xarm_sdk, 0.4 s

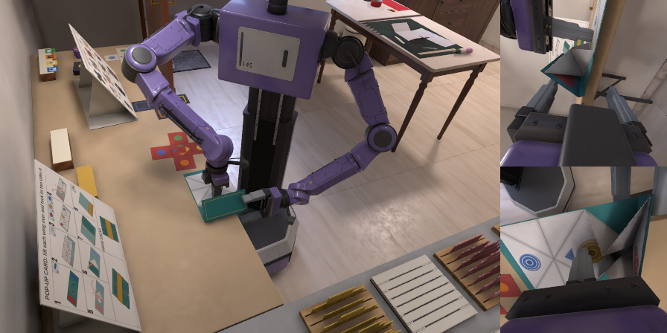R 414 -55 814, 0 0 -100, 76 65 1, 0. L 434 54 803, 66 -75 0, 0 0 -100, 94. Base. Camera 1204 221 1726, -72 -16 -68, -29 95 8
right.set_servo_cartesian([414.0, -55.3, 814.0, 179.7, 0.0, 130.9])
right.set_gripper_position(0)
left.set_servo_cartesian([433.7, 53.9, 803.4, -89.8, 0.0, -139.0])
left.set_gripper_position(850)
base.move(0.0, 0.0, 0.0)

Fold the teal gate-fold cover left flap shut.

right.set_servo_cartesian([414.0, -55.9, 807.9, 179.8, -0.1, 130.9])
left.set_servo_cartesian([402.2, 25.6, 803.1, -89.8, -0.1, -139.0])
left.set_gripper_position(330)
base.move(-0.1, 0.0, 0.0)
